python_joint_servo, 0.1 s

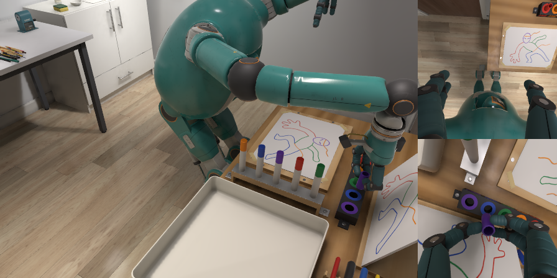R joints 110 71 -74 58 101 -95 -104, 623 -391 888, -4 8 -100, -44 89 9, 10, tips 0 -16 129, 12 12 130, -12 12 131. L joints 140 45 -54 97 -58 115 6, 372 23 1127, 0 0 -100, 0 -100 0, 126, tips 0 75 145, 12 -74 147, -12 -74 147. Torso joints 364. Base. Camera 594 -1041 1424, -42 68 -60, 86 51 -1
right.servo_j([1.924, 1.240, -1.297, 1.010, 1.764, -1.650, -1.810])
right.gripper.move(0.010)
right.move_thumb(0.000, -0.016, 0.129)
right.move_index(0.012, 0.012, 0.130)
right.move_middle(-0.012, 0.012, 0.131)
left.servo_j([2.436, 0.792, -0.935, 1.701, -1.018, 2.006, 0.099])
left.gripper.move(0.126)
left.move_thumb(0.000, 0.075, 0.145)
left.move_index(0.012, -0.074, 0.147)
left.move_middle(-0.012, -0.074, 0.147)
torso.move(0.364)
base.move(0.000, 0.000, 0.000)

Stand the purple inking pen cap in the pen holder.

right.servo_j([1.902, 1.255, -1.283, 0.935, 1.755, -1.673, -2.025])
right.gripper.move(0.000)
right.move_thumb(0.000, -0.011, 0.127)
right.move_index(0.012, 0.008, 0.128)
right.move_middle(-0.012, 0.007, 0.128)
